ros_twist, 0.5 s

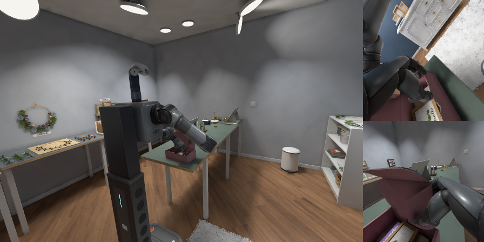R 574 -82 169, 8 76 -64, 96 11 25, 43, tips 15 7 123, 26 72 125, 6 62 125, -14 61 121. L 422 -45 96, 22 -2 -97, 8 100 0, 50, tips 16 -14 124, 27 -80 125, 6 -80 125, -16 -81 121. Base. Camera -640 -726 649, 83 52 -20, 52 -85 -4

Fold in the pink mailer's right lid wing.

right_twist: {linear: {x: 0.013, y: 0.004, z: -0.004}, angular: {x: 0.10, y: 0.11, z: -0.09}}
right_gripper: {position: 0.037}
right_thumb: {thumb_x: 0.000, thumb_y: 0.000, thumb_z: 0.000}
right_index: {index_x: 0.000, index_y: 0.000, index_z: 0.000}
right_middle: {middle_x: 0.000, middle_y: -0.015, middle_z: 0.000}
right_ring: {ring_x: 0.000, ring_y: -0.014, ring_z: -0.002}
left_twist: {linear: {x: 0.000, y: 0.000, z: 0.000}, angular: {x: 0.00, y: 0.00, z: 0.00}}
left_gripper: {position: 0.035}
left_thumb: {thumb_x: 0.002, thumb_y: 0.000, thumb_z: -0.003}
left_index: {index_x: 0.000, index_y: 0.000, index_z: 0.000}
left_middle: {middle_x: 0.000, middle_y: 0.000, middle_z: 0.000}
left_ring: {ring_x: 0.000, ring_y: 0.000, ring_z: 0.000}
cmd_vel: {linear: {x: 0.000, y: 0.000}, angular: {z: 0.000}}
